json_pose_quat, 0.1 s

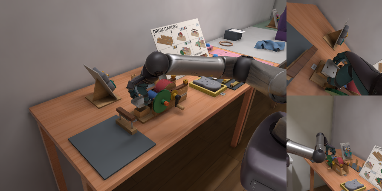R 597 -13 79, -2 -22 -98, 99 -12 1, 48, tips 15 15 124, 24 77 125, 7 77 126, -10 43 56, -22 42 51. Base. Camera 99 561 556, 55 -65 -52, -76 -65 0
{"arm": {"position": [0.597, -0.013, 0.079], "rotation": [0.077, 0.744, 0.659, -0.081], "gripper": 0.048, "thumb": [0.015, 0.015, 0.124], "index": [0.024, 0.077, 0.125], "middle": [0.007, 0.077, 0.126], "ring": [-0.010, 0.043, 0.056], "little": [-0.022, 0.042, 0.051]}, "base": [0.000, 0.000, 0.000]}

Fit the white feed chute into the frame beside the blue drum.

{"arm": {"position": [0.596, -0.019, 0.069], "rotation": [0.074, 0.744, 0.659, -0.084], "gripper": 0.033, "thumb": [0.016, 0.030, 0.122], "index": [0.023, 0.069, 0.124], "middle": [0.006, 0.069, 0.124], "little": [-0.021, 0.042, 0.051]}}
